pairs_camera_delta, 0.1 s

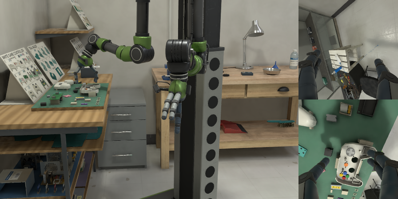R -374 -112 1944, 1 97 26, 93 -10 35, 93, tips 0 -56 146, 12 54 147, -12 55 147. L 76 75 1051, -17 93 -34, 26 37 89, 126, tips 0 75 145, 12 -74 147, -12 -74 147. Base. Camera 474, -1 -97 -26

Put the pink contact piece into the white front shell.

R: position x=-9 y=+0 z=-12 rotation rx=-0.3 ry=-2.2 rz=-0.6 grip=-19 thumb thumb_x=+0 thumb_y=+10 thumb_z=-1 index index_x=+0 index_y=-11 index_z=-3 middle middle_x=+0 middle_y=-11 middle_z=-2 | L: position x=+0 y=+0 z=+0 | base forward=+0 left=+0 turn_left=+0.0
